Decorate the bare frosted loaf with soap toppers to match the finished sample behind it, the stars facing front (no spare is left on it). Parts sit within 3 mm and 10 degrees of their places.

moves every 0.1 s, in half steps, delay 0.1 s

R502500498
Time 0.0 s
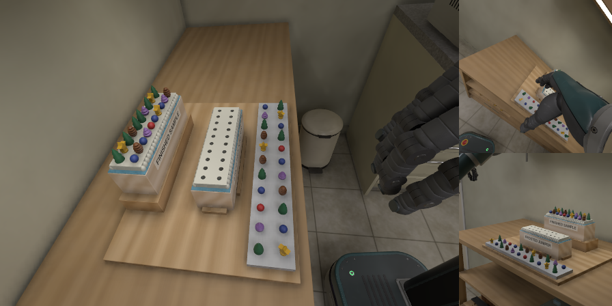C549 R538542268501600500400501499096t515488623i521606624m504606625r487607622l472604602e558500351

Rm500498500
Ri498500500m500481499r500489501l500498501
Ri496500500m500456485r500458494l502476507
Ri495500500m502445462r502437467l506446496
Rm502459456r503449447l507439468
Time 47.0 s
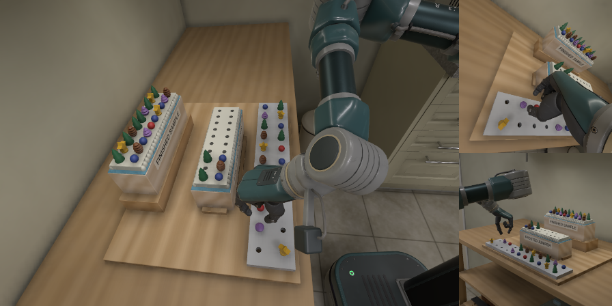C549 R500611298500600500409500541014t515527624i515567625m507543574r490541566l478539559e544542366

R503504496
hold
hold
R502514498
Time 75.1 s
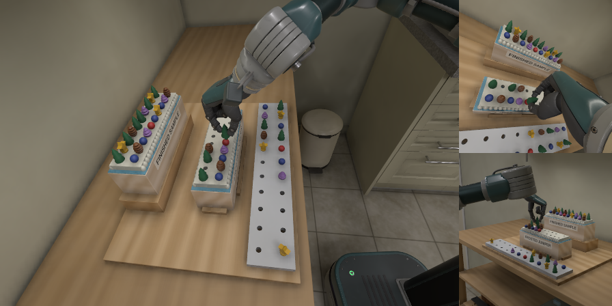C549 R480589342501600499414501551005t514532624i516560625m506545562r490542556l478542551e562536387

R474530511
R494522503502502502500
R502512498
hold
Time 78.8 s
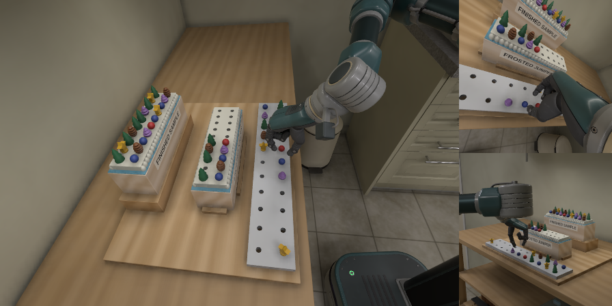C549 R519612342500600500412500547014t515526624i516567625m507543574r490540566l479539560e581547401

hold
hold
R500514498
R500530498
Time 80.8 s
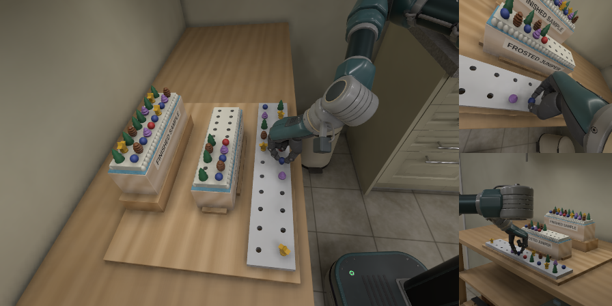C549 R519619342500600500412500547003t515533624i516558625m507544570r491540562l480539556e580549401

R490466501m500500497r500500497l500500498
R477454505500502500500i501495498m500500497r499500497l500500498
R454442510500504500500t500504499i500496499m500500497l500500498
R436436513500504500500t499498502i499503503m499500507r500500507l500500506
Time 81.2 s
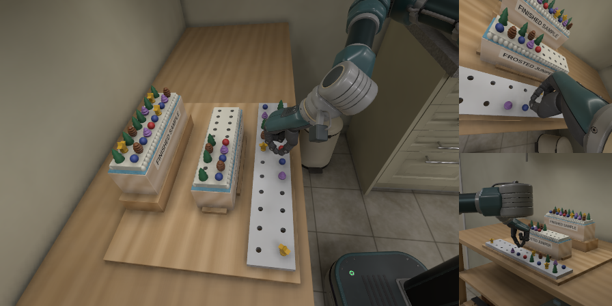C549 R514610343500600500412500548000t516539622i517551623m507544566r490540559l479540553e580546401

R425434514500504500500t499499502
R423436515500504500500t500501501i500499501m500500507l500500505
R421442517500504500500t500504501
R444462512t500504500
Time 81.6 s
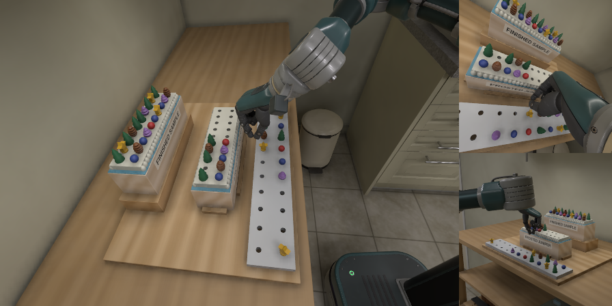C549 R497597347501600500414501550000t515539624i517552626m506543574r491540566l479539560e574541397

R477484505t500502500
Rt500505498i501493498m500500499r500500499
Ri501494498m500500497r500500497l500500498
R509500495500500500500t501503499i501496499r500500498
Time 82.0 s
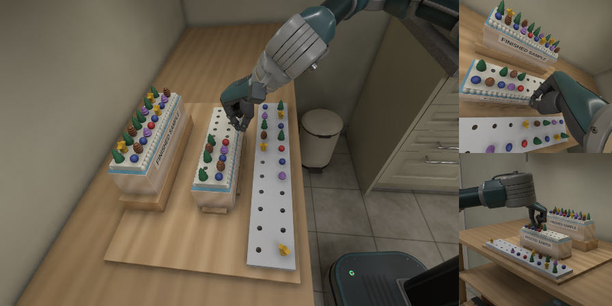C549 R494595348500600500414500551000t515540624i517551626m506543573r491540565l479539559e573540396

R519500493t500496499i499504500m500500499l500500499
R536506491500498500500t500489500i498513500m500500502r499500502l500500501
R554520487t500487500i498515500l500500502
R571536482502496500500i499512500r500500502
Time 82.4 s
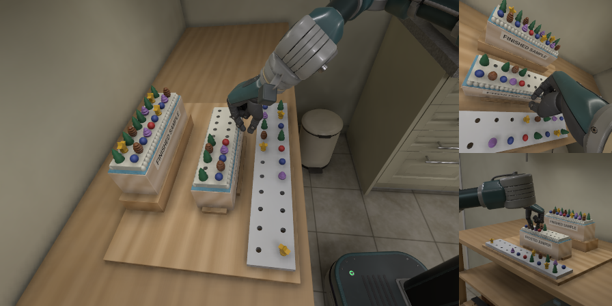C549 R500597346500600500413501550006t515531624i515561626m507543573r490540565l478539559e576542398

R582548479
R580552479500496500500
R567550483
R546540488500498500500
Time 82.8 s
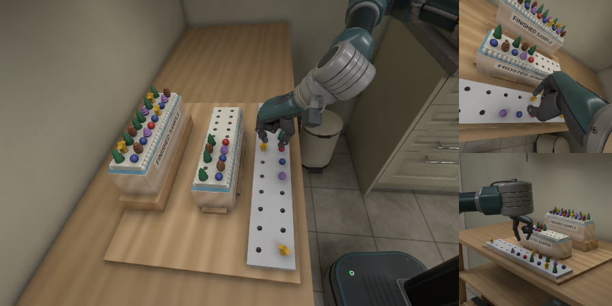C549 R516607343500600500412500548014t515527624i515567626m507543574r490540566l478539560e581546401

R527530492500498500500
R513520494
hold
hold
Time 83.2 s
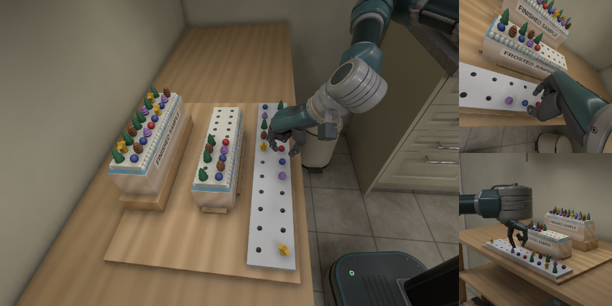C549 R520612342500600500412500547014t515526624i515567626m507543574r490540566l478539560e582548402

hold
R502514498
R502530498e498504500
R502538498
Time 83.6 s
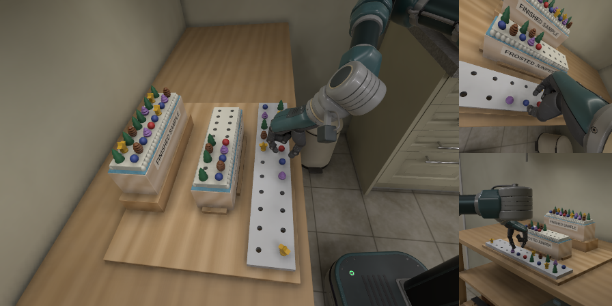C549 R520615342500600500412500547014t515526624i515567626m507543574r490540566l478539560e581549401

R500534498
R502524498
R502512498t500503500i500497500
R503504496t500505500i500495500
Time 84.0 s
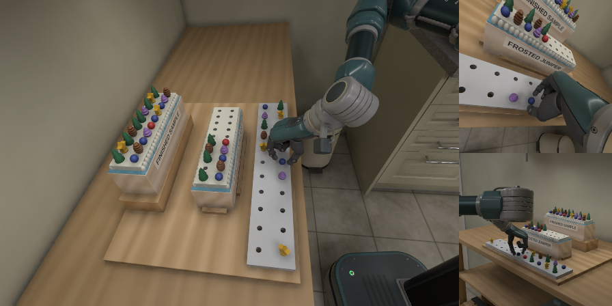C549 R520621342500600500412500547013t515527624i515566626m507543574r490540566l478539560e580550401

R503502496t500505500i500495500
Rt500505500i500494500
Rt500504500i501494500
Rt500504500i501496500
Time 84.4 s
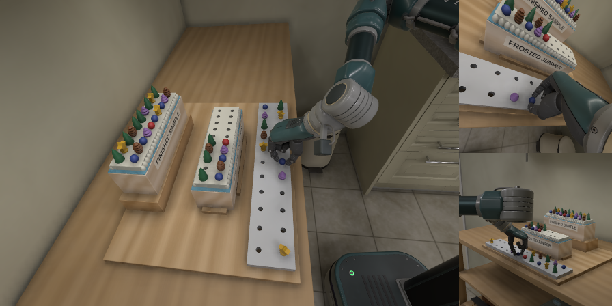C549 R520621342500600500412500547005t515532625i515561626m507543574r490540566l478539560e580551401

Rt500503499i501495498r500500499
Rt500507498i501492497m500500498r500500498l501500498
Rt501511496i502488495m500500497r500500497
R502494498m500500497r500500497l501500497
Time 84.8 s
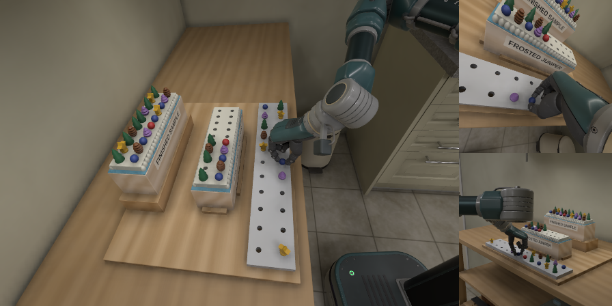C549 R520621342500600500412500547004t515533624i516559625m507543572r490540564l479539558e580551401

R502490498t501512496m500500497r500500497
Ri501489497m500500497r500500497l501500497
Rm500500497r500500497
hold
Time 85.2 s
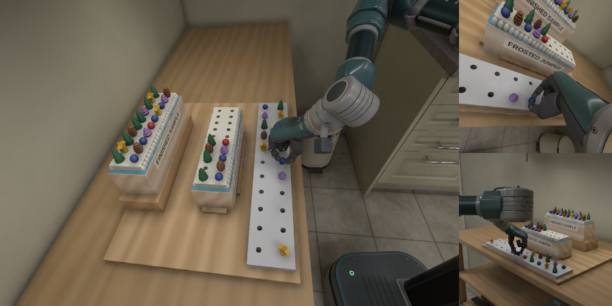C549 R520620342500600500412500547003t515533624i516559626m507544569r491540561l480539555e580550401

Ri502488496m500500497r500500497l500500498
R502496498
R502488498
R500478498m500500497r499501498l500501498
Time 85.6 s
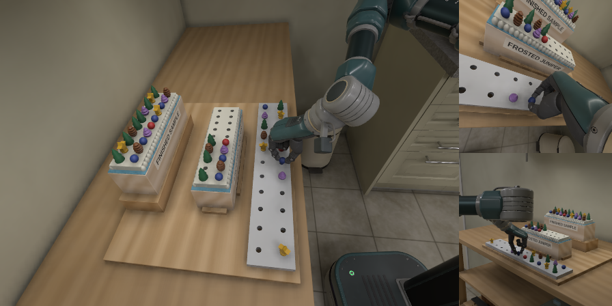C549 R520619342500600500412500547003t515533624i516559626m507544566r491539558l479539553e580550401

R494462499
R484446502500502500500
R460436509500504500500t502511497m500501499r500502499l500501499
R440432512500504500500
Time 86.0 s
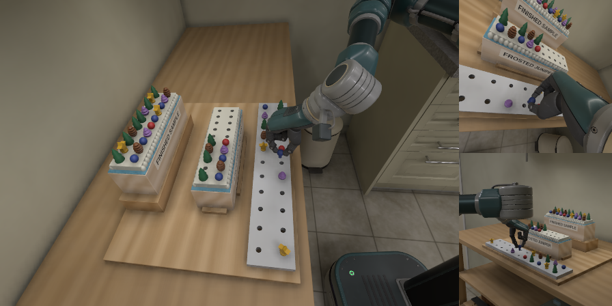C549 R515609343500600500412500548003t515533624i516559626m507544563r490541557l479541551e580547401

R425436516502504500500
R421442517502504500500e474470482
R417450519500504500500
R415458518500504502500
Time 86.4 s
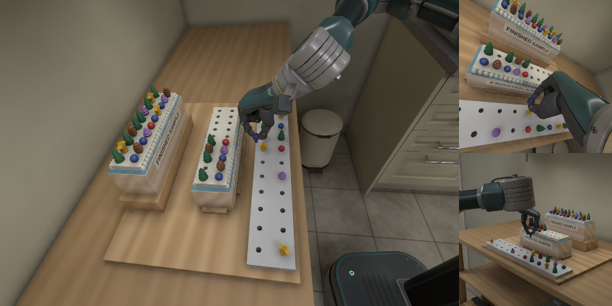C549 R498597347501600500414500550003t516534624i516558625m507545563r490542556l478541551e574541397

R425476516
R444494512500504502500
R469508506
R490512501
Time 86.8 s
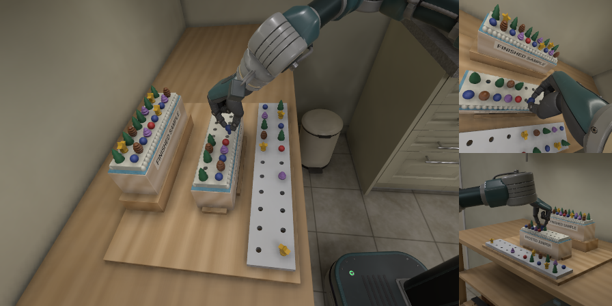C549 R485595350500600500415500553003t516534624i516558625m507545563r490542556l478541551e569540393

R500508498
hold
hold
R502502498
R502504500
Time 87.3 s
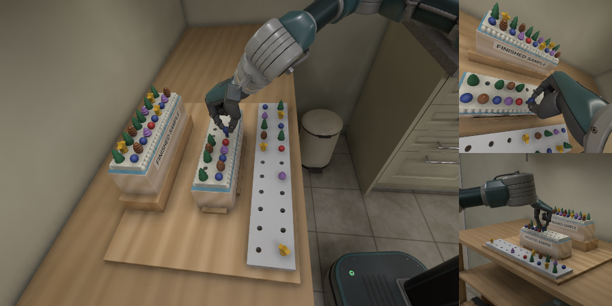C549 R485596350499600500415500553003t516534624i516558625m507545563r490542556l478541551e568541393

R504508501
R504514499
R502516498
R500514498
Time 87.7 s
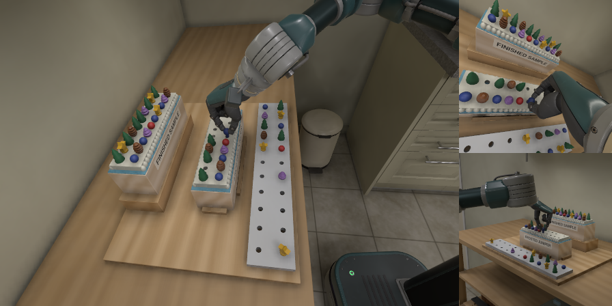C549 R485599350500600500415500553003t516534624i516558625m507545563r490542556l478541551e568542393

R500508498
hold
hold
R505500497t500509498i501492498r500501500
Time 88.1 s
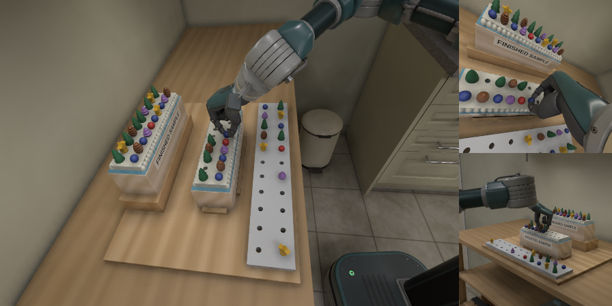C549 R485600350499600500415500553003t516534624i516558625m507545563r490542556l478541551e568542393

Rt500503499i500497499
Rt500499500i500501500r500499500
Rt500498500r500499500
R502494498t500498500i500502500
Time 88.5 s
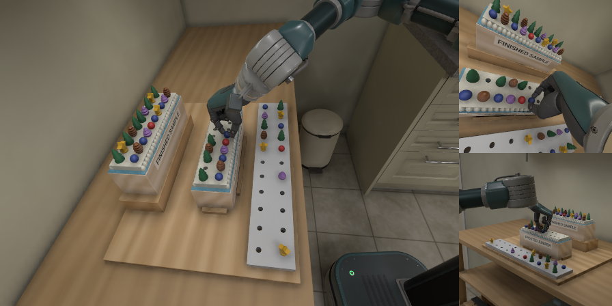C549 R485600350499600500415500553005t516532624i516560626m507545563r490542556l478541551e568542393

R506486499t501498500i500502500
R518478504t500495500i499506500m500500502r500500501l500499501
R535478511502498500500i500506500m500500504r500498503l501498503
R558492520502496500500i499505500m500499504r500499506l500499505
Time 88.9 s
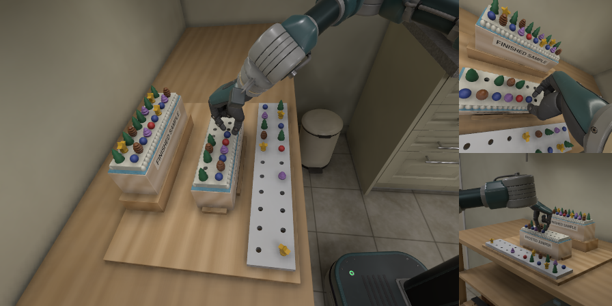C549 R489597351500600500415500552012t516528624i515565626m507545565r490541557l478540552e572542395

R577510527500496500500i500502500m499499507r500499504l500499504
R586526532500496500500m499500504r500500503e579520543
R588532533500496500500m500501504r500500502l500500502
R585536530500496498500m500500502
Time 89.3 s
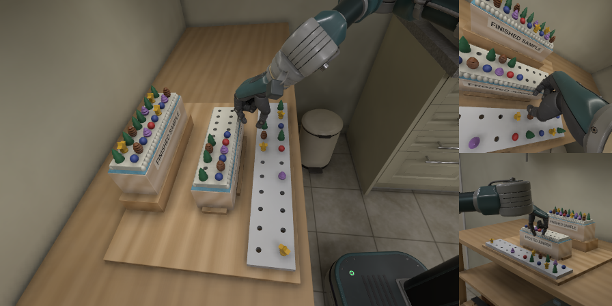C549 R506601358499600500413499550014t515527624i515567626m506544571r491540562l478539556e587546404

R581540528500496498500m500500502r500500502l501500502
R569538524m500500502r500500502
R556534520500496500500m500500502r500500502l500500502
R535528511r500500502l500500502
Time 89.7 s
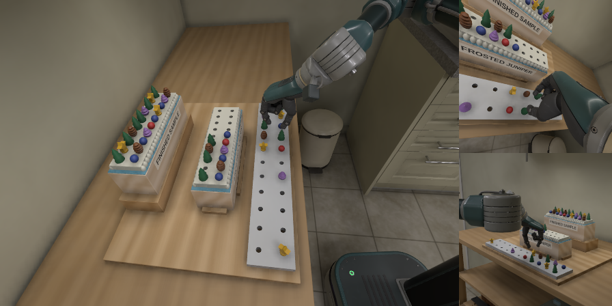C549 R520609364499600500412499547014t515527624i515567626m506544573r491540565l479539558e603552409

R520522505l500500501
R508510499
hold
R502500498
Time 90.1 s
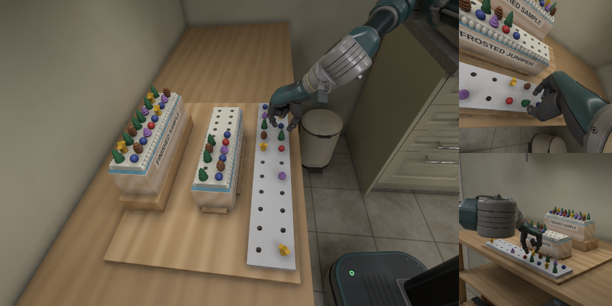C549 R523612365500600500412500547014t515527624i515567626m506544574r491540566l479539560e606553409

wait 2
R502512498
R502526498
R500532498
R500528498
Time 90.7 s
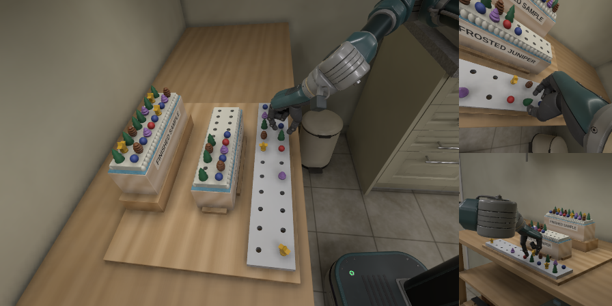C549 R523617365500600500412500547014t515527624i515567626m506544574r491540566l479539560e605554409

R502520498
R502510498t500502500i500497500
R502504498t500505500i500494500
R500502498
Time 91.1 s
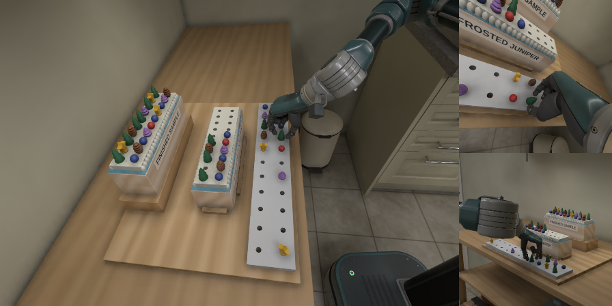C549 R523620365500600500412500547011t516528624i515565626m506544574r491540566l479539560e605554409

Rt499504500i500494500
Rt499504500i500494500
Rt500501499i500497499
Rt501505498i501494497m500500499r500500499l500500499
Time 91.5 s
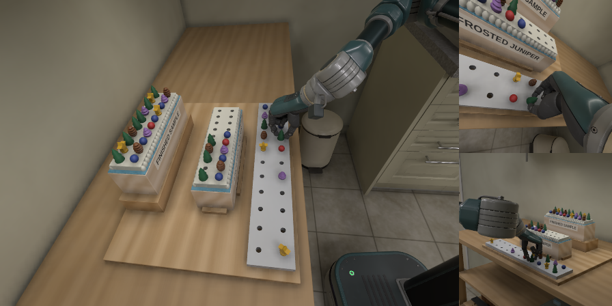C549 R522620365500600500412500547006t515531625i515560626m506544574r491540566l479539560e604554409

Rt502510497i502491496m500500497r500500497l501500497
hold
R503494496t501511497m500500497r500500497l501501497
R503490496m500500497r500500497l501500497
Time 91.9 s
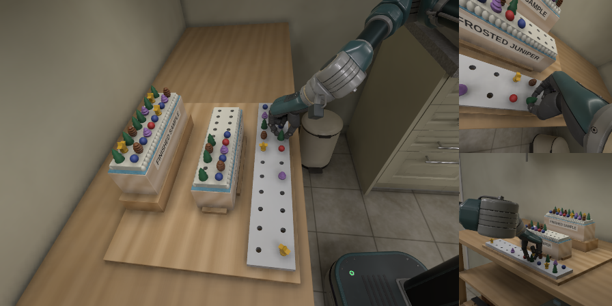C549 R522620365500600500412500547005t515532624i516559625m506544571r491540563l479539557e604554409

R502490498i501491497m500500497
Rm500500497r499500497l500500498
Rm500500497r499500497l500500498
Rm500500497l500500498
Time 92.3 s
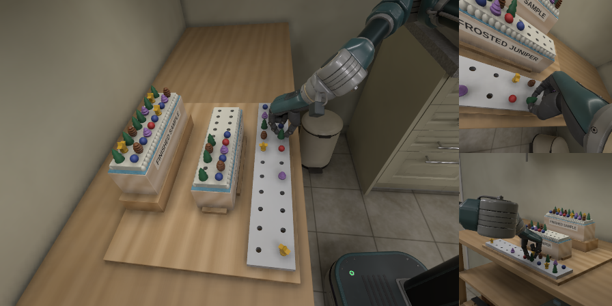C549 R522619365500600500412499547005t515532624i516560625m507544567r490540559l479540553e605554409

Rm500500497r500501498l500501498
R503490496
R501478496m500501498
R489460494m500501498r500501499l500501499
R473448490500502500500
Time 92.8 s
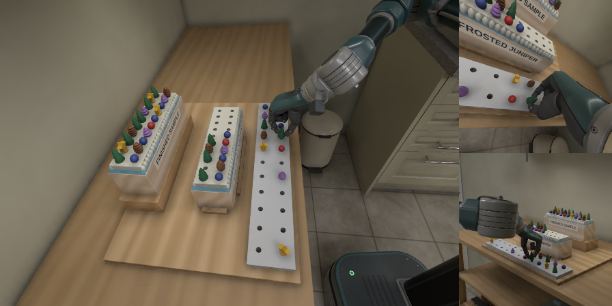C549 R522616365500600500412500547005t515532624i516560625m507545564r490541557l479541552e604554409

R450440483
R431436476500504500500t502511497r500502499e432464482
R419436472500504500500
R417440472
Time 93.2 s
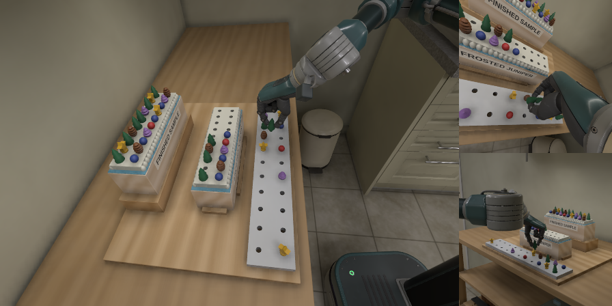C549 R510604361500600500413500549005t516532624i516560625m507545563r490542556l478541551e591547405

R415448472500504500500
R413452472
R407462471
R409474471502502502500
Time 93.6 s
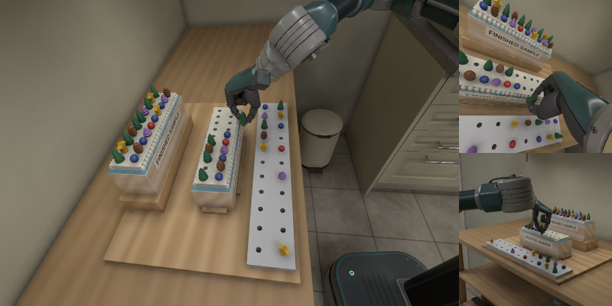C549 R491593355500600500414500550005t516532624i516560625m507545563r490543556l478541551e574540396

R427496476502504502500
R450516481500504500500
R475522490
R492518497500502502500
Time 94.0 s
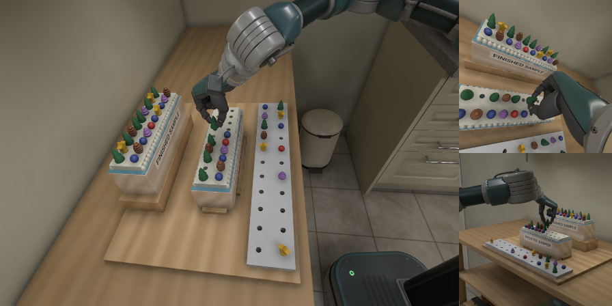C549 R476593351501600500415501552005t516532624i516560625m507545563r490543556l478541551e564540389

R502510500
hold
hold
hold
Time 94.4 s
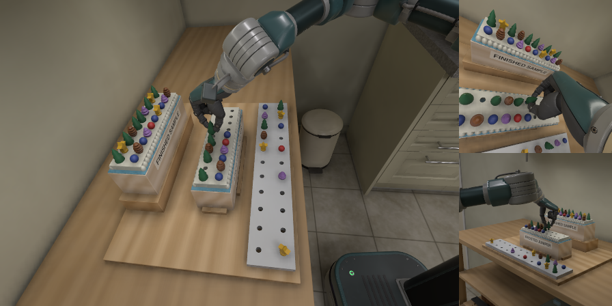C549 R476596351500600500415500553005t516532624i516560625m507545563r490543556l478541551e564540389

R504502499
R506506501
R506512501
R502516498
R503516496
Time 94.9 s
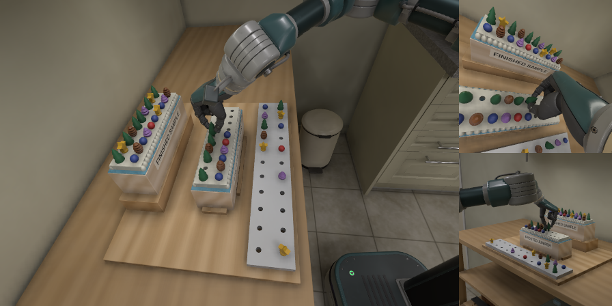C549 R477598352500600500415500553005t516532624i516560625m507545563r490543556l478541551e564541390

R503514496
R502508498
hold
hold
